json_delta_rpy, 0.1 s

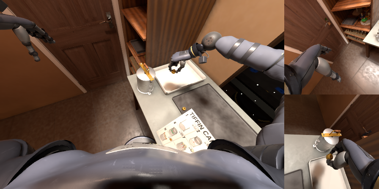R 546 -200 1049, 0 0 -100, 33 94 0, 11, tips 16 27 124, 15 63 125, 7 45 63, -10 43 56, -22 41 51. L 480 401 1243, 0 0 -100, -100 0 0, 96, tips 15 12 123, 21 -106 124, 4 -106 125, -13 -107 122, -28 -104 102. Base. Camera 117 0 1484, 51 0 -86, 0 -100 0

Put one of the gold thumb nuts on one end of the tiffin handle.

{"right": {"position": {"x": -0.7, "y": 15.1, "z": 1.2}, "rotation": {"roll": 0.0, "pitch": 0.0, "yaw": 4.3}, "grip": 0.00}}
